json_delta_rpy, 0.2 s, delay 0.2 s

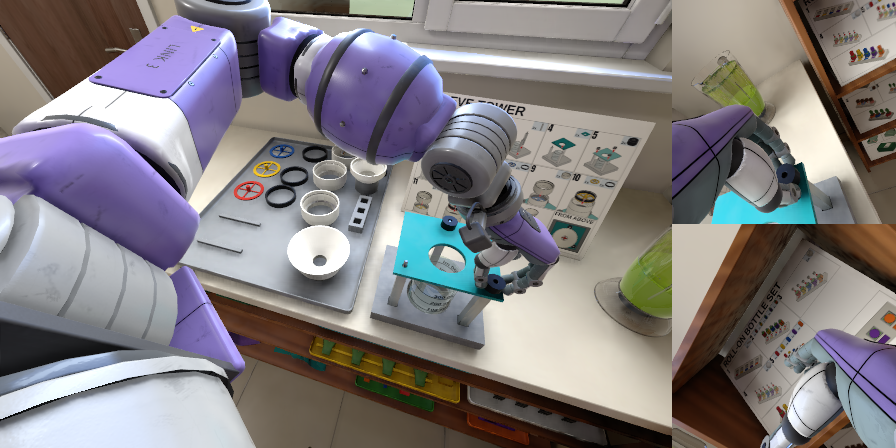R 264 -315 95, 98 21 0, 21 -98 0, 96, tips 15 -12 123, 21 106 124, 4 106 125, -13 107 122. L 457 69 166, 0 0 -100, -68 73 0, 20, tips 16 -30 124, 24 -64 126, 7 -65 125, -10 -40 59. Base. Head 50 46. Camera 148 61 502, 45 53 -72, 76 -65 0

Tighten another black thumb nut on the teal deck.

{"left": {"position": {"x": -0.3, "y": 0.3, "z": -0.1}, "rotation": {"roll": -0.2, "pitch": -0.2, "yaw": -15.6}, "grip": 0.05, "thumb": {"thumb_x": -1.3, "thumb_y": 0.1, "thumb_z": -0.3}}}
